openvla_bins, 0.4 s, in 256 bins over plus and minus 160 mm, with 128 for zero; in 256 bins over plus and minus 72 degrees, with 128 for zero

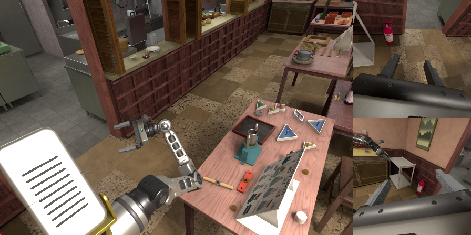R -254 95 916, -95 27 -16, -31 -83 47, 110. L -711 464 710, -41 12 90, 82 -38 42, 60. Base. Camera 1009, -6 -80 -60

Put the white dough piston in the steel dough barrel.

128 128 128 128 128 128 255 128 128 128 128 128 128 139 129 128 124
